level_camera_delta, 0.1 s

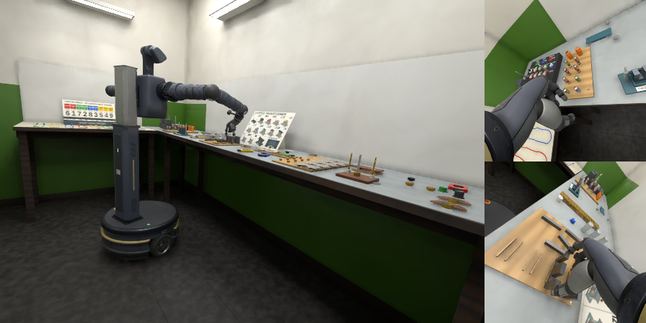R -80 139 1653, -1 100 2, -62 -3 78, 54, tips 15 0 125, 15 93 126, 7 44 67, -9 40 60, -21 40 54. L -781 -3 2172, 0 100 0, -42 0 -91, 19, tips 15 -23 124, 15 -71 125, 7 -44 75, -10 -40 66, -22 -39 60. Base. Camera 1025, 2 19 98, 100 -8 0

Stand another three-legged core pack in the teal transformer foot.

R500495500500500500485t500514501i501485501m500500497r499501497l500501498 L500500500t500500500i500500500m500500500r500500500l500500500 B500500500
